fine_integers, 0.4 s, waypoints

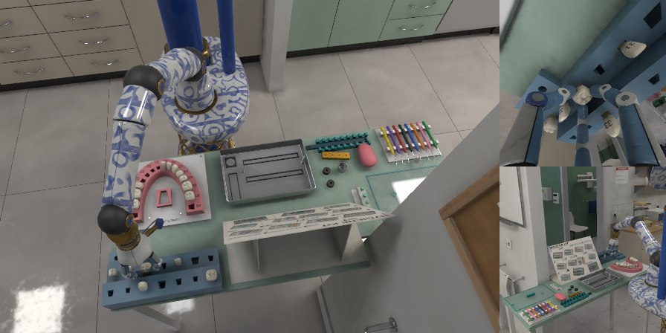R 652 -225 62, 20 -1 -98, 97 16 19, 26, tips 0 -21 147, 18 10 147, -19 11 147. Base. Camera 936 14 1030, -48 11 -87, 21 98 0
65174,-22545,6163,19325,22676,1819,2622,0,-2079,14687,1820,1023,14707,-1881,1075,14714,0,0,0

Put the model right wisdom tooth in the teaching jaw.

65194,-22561,6495,19328,22678,1816,896,0,-1270,14310,897,486,14210,-883,494,14224,21,14,1
